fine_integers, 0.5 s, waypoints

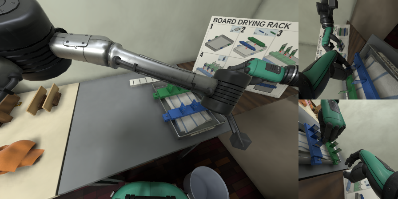R 552 -316 106, 48 39 -79, 29 78 56, 20, tips 15 29 124, 23 64 125, 6 64 125, -10 40 66, -21 39 59. L 470 -203 88, 55 11 -83, -33 94 -10, 0, tips 17 -39 123, 17 -51 125, 7 -45 63, -10 -43 56, -22 -42 51. Base. Head 1 32. Camera 214 2 371, 65 2 -76, 2 -100 -1
55185,-31553,10563,5912,25787,7149,2003,1517,2906,12424,2329,6382,12543,627,6435,12522,-985,4002,6603,-2148,3919,5942,47002,-20324,8819,-4713,25023,70,0,1671,-3922,12346,1662,-5118,12522,651,-4473,6290,-1002,-4325,5576,-2188,-4165,5089,0,0,0,251,5654

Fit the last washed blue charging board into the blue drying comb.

55192,-31478,10556,5913,25787,7151,2018,1506,2932,12456,2331,6401,12548,625,6453,12530,-994,4020,6622,-2102,3888,5861,47067,-20527,8922,-3532,25571,1666,10,1978,-5016,11948,1884,-4008,12013,651,-4475,6283,-995,-4284,5598,-2112,-4083,5168,-4,6,-1,183,5633
